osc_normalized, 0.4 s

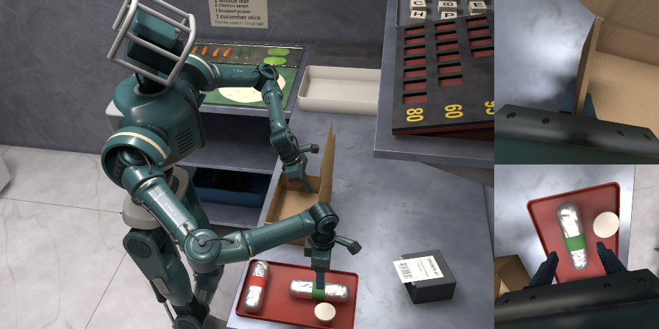R 550 -264 983, 0 -1 -100, 5 -100 1, 68. L 449 168 902, 43 -1 -90, -2 -100 0, 6. Base. Camera 651 -1216 2128, -22 75 -62, 97 24 -6

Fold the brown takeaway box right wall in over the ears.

[0.000, 0.000, 0.000, 0.000, 0.000, 0.000, -0.10, -0.001, 0.000, -0.003, 0.004, -0.010, 0.000, 0.56, 0.000, 0.000, 0.000]
